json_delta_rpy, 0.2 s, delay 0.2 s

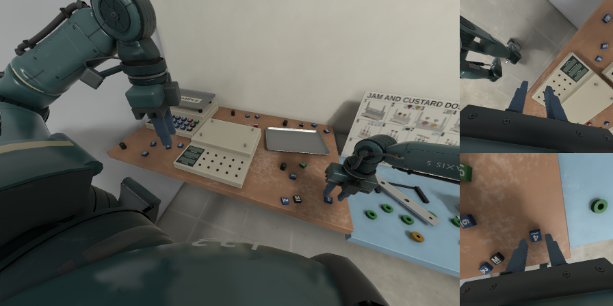R 513 -97 41, 1 0 -100, 21 -98 0, 34. L 259 320 279, -1 -1 -100, 80 60 -2, 32. Base. Camera 98 45 497, 60 39 -70, 55 -84 0

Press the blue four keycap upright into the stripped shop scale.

{"right": {"position": {"x": 0.3, "y": 1.3, "z": -8.9}}}
